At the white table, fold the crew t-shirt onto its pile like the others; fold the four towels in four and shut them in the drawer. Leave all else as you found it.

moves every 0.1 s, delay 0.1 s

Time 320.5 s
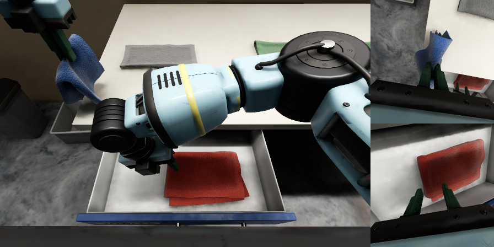C557 R488618292532595500595468501043e545548299 L428571341500600500600500500009e384538282 E500556

R516472501500500507500
R520471501500500508504
R524472502499500508500
R525473502499500507500
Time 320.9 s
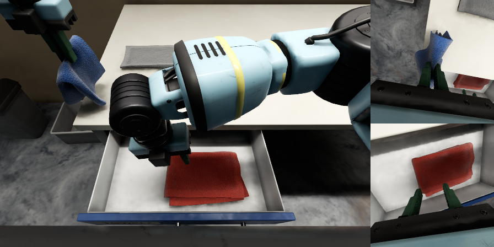C557 R495607293521598501598479501047e558541301 L428572341500600500600500500009e384538282 E500556

R526475502500500506500
R526478502500500505503
R528483503500501504500
R529486505500501503500
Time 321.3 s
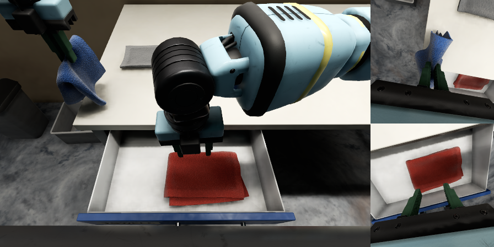C557 R506596294511599501599489501050e576536299 L428572341500600500600500500009e384538282 E500556

R532489509501500503500
R535490512501500502500e539494486
R539491516502500502500e542494482
R541492519503500502500
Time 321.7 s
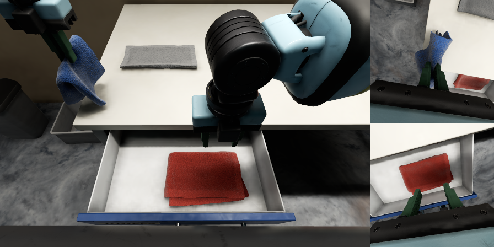C557 R520590297506600502600494500050e593534294 L428571341500600500600500500009e384538282 E500556

R543492522504500502500
R545494523504500501503
R545494525504500501500
R544494525504500501500
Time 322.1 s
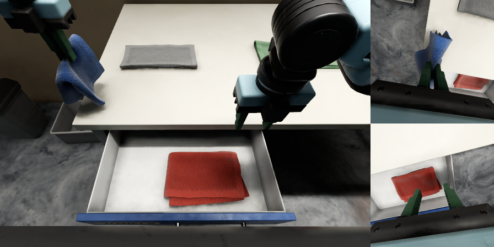C557 R539587306503600507600497500052e611534284 L428571341500600500600500500009e384538282 E500556

R543495525504500501500e528502474
R541495524504500501500e523500476
R537495523504500501500
R532496520504500501500
